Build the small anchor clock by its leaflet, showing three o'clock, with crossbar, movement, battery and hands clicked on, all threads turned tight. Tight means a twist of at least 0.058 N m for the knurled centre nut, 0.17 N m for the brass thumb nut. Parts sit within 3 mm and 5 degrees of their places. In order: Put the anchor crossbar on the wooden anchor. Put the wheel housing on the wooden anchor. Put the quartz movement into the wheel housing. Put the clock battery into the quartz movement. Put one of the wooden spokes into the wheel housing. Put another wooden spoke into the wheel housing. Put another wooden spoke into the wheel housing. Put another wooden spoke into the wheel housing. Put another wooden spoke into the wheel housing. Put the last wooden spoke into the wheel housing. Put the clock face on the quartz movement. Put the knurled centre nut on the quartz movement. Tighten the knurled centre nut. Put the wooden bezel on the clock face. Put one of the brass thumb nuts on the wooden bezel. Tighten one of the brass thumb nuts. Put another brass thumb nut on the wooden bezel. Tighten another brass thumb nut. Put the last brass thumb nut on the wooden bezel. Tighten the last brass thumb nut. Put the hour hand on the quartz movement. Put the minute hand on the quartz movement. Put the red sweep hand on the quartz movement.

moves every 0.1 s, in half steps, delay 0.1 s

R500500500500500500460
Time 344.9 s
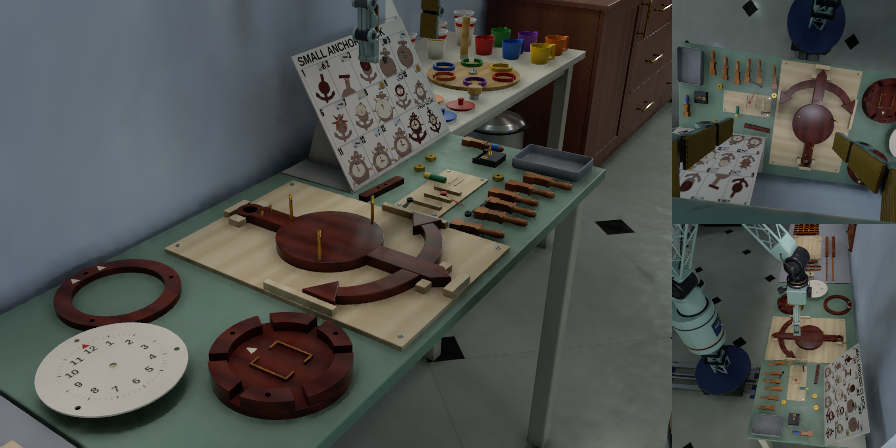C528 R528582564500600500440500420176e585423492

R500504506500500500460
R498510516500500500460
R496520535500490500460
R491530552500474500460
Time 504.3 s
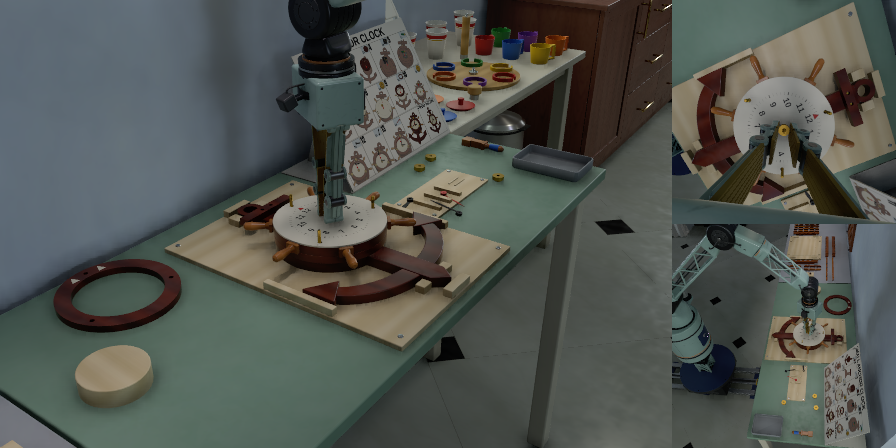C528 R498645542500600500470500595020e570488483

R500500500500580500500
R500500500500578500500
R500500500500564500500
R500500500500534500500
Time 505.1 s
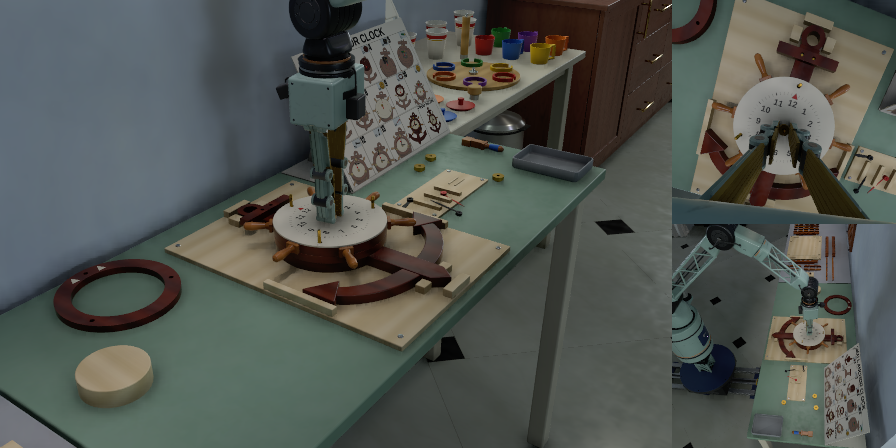C528 R498645542500600500544500590020e570488483

R500500500500500500509
hold
hold
hold
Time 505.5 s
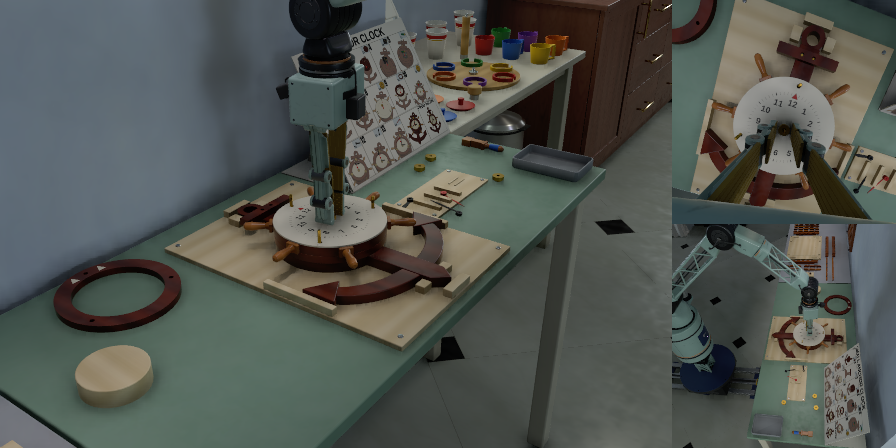C528 R498645542500600500544500590029e570488483

hold
R500500500500488500500
R500500500500456500500
R500500500500430500500
R500500500500422500500
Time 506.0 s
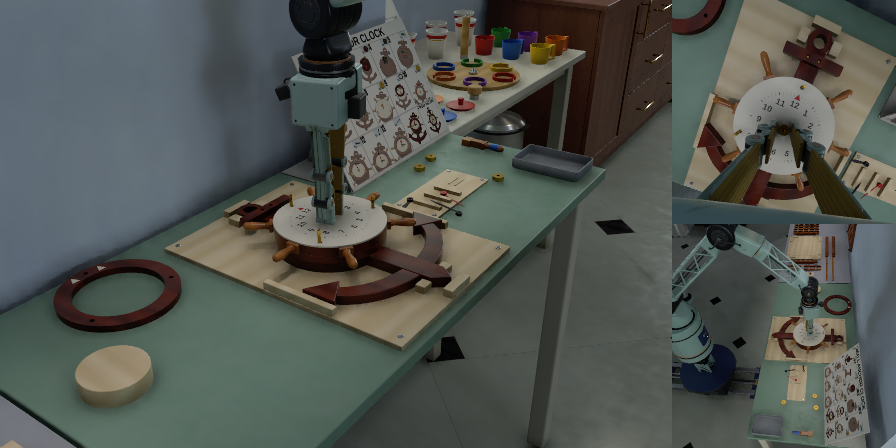C528 R498645542500600500530500595029e570488483

R500500500500422500500
R500500500500422500500
R500500500500420500500
R500500500500422500500
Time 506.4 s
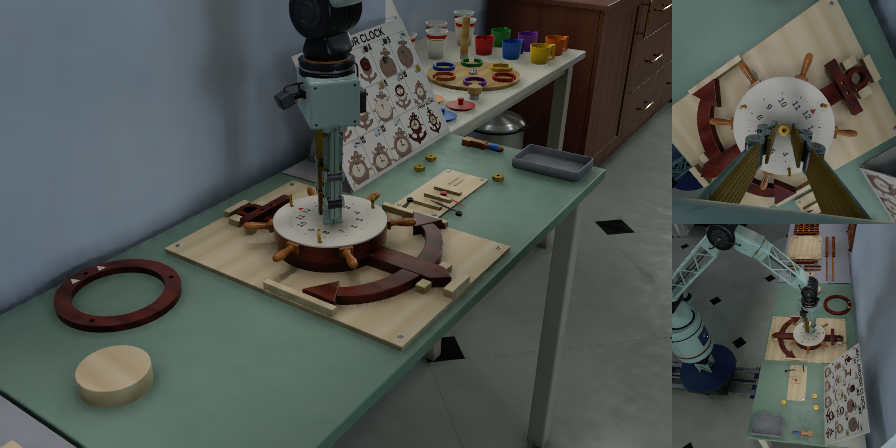C528 R498645542500600500471500596029e570488483

R500500500500422500500
R500500500500422500500
R500500500500422500500
R500500500500422500500
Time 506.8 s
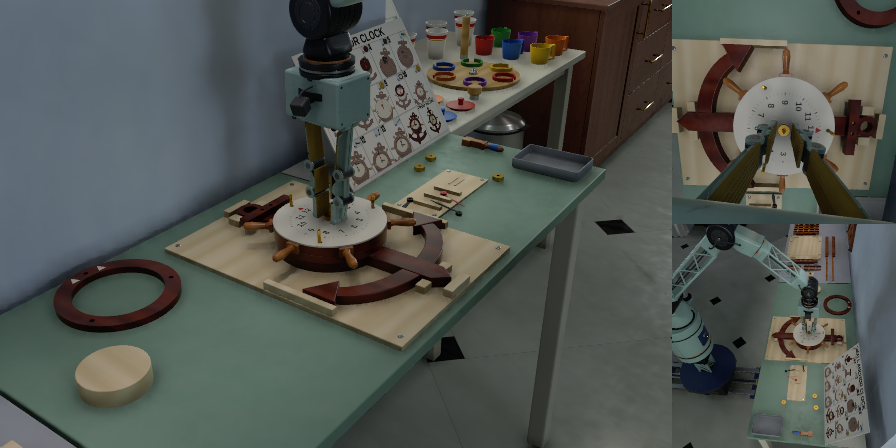C528 R498645542500600500422500562029e570488483

R500500500500422500500
R500500500500422500500
R500500500500420500500
R500500500500420500500
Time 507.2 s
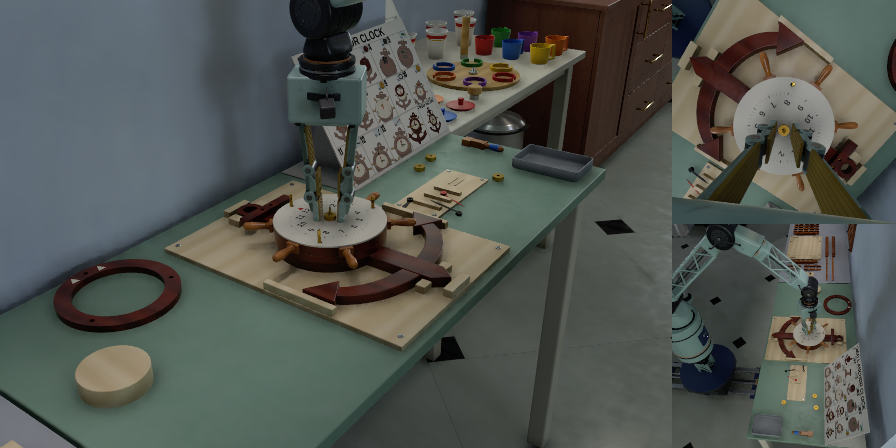C528 R498645542500600500400500507029e570488483

R500500500500422500500
R500500500500422500500
R500500500501422498500
R500500500501422498500
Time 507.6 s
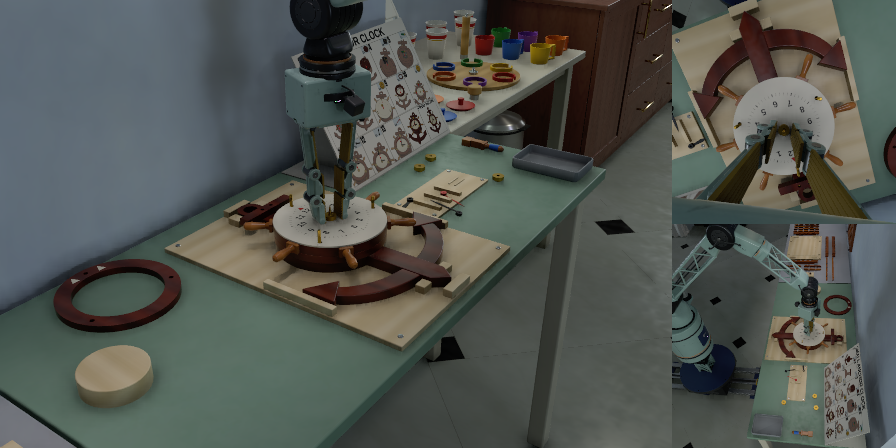C528 R498645542500600500414500449029e570488483

R500500500500422500500
R500500500500422500500
R500500500500422500500
R498500499500422500500
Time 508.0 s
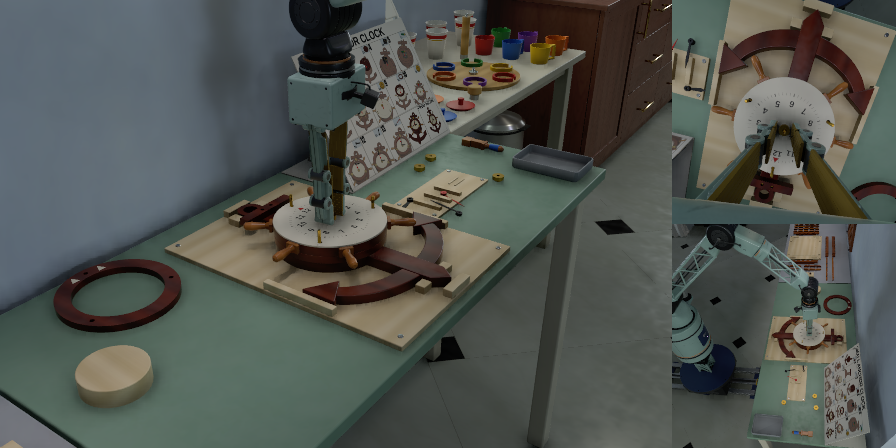C528 R498645542500600500458500409029e570488483

R500500500500422500500
R501500498500422500500
R500500500500422500500
R500498500500422500500
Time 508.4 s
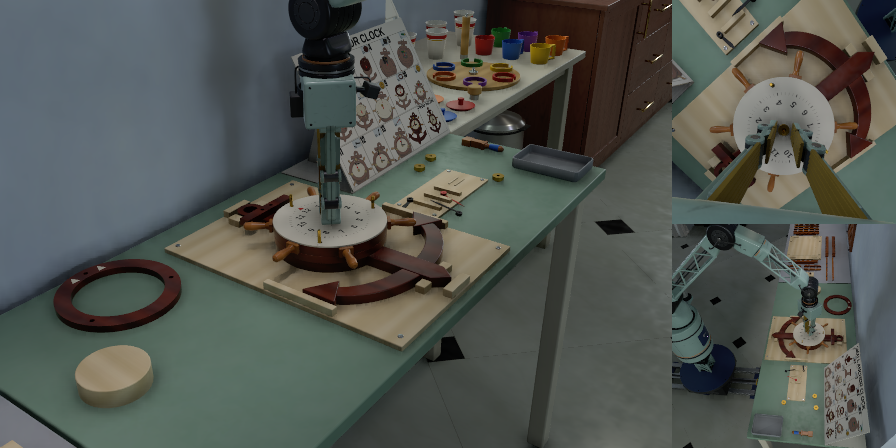C528 R498645542500600500517500401029e570488483

R500500500500422500500
R500500500500420500500
R500500500500422500500
R500500500500430500488
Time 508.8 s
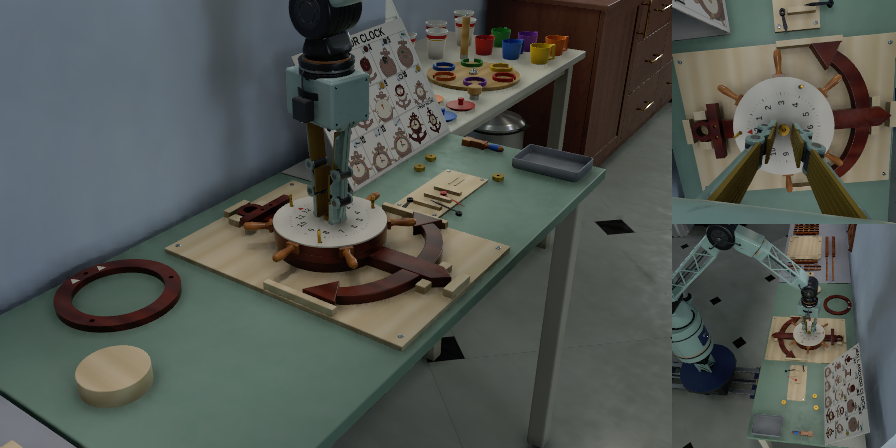C528 R497645542500600500570500429029e570488483

R500500500500458500500
hold
hold
R500500500500510500500
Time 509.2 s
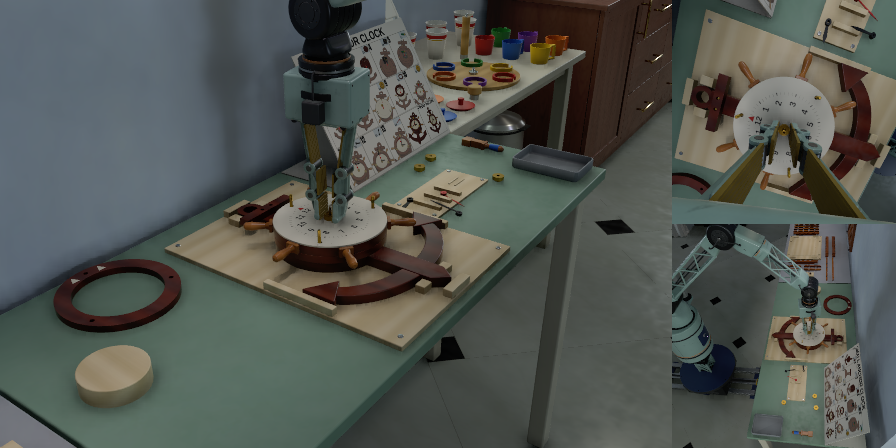C528 R497645542500600500590500456020e570488483

R500500500500538500500
R500502500500566500496
R500502500500580500500
R500502500500580500500
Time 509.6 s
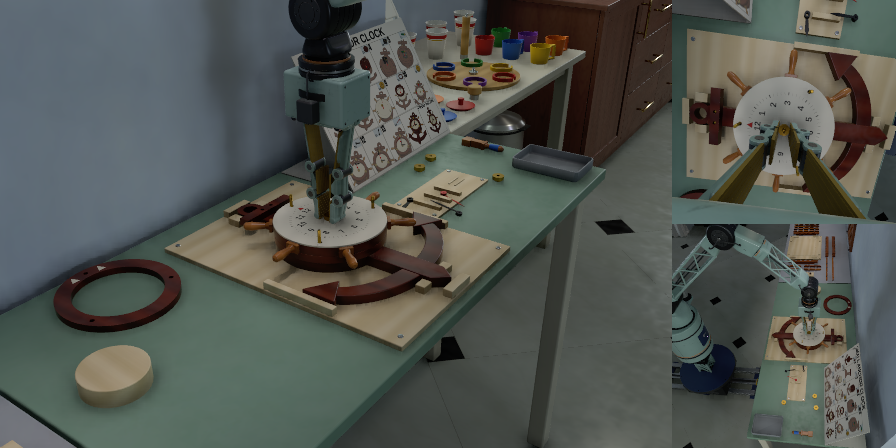C528 R497645542500600500575500434020e570488483

R500502500500580500500
R500502500500580500500
R500502500500580500500
R500502500500580500500
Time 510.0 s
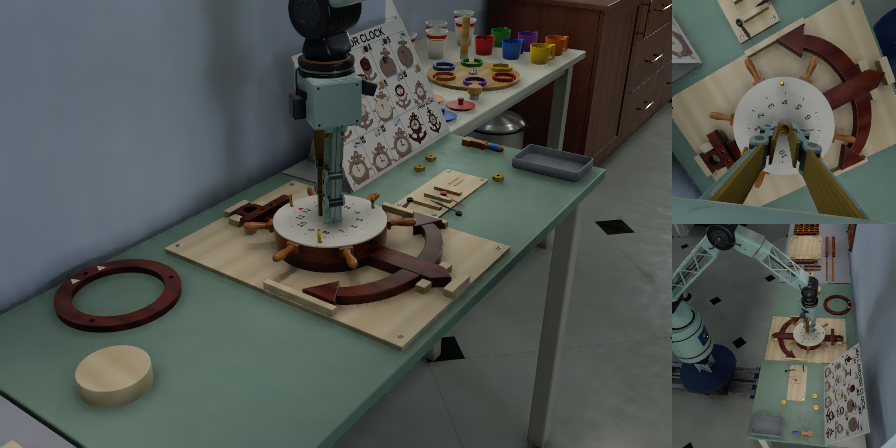C528 R497645542500600500522500403020e570488483

R500502500500580500500
R501502498500578500500
R501502498500578500500
R501502498500580500500
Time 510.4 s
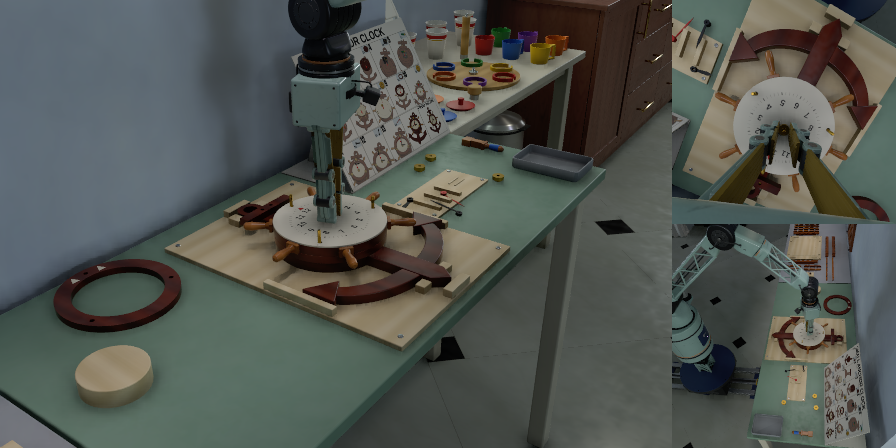C528 R497645542500600500462500407020e570488483

R501502498500580500500
R501500498500580500500
R501500498500580500500
R501500498500580500500
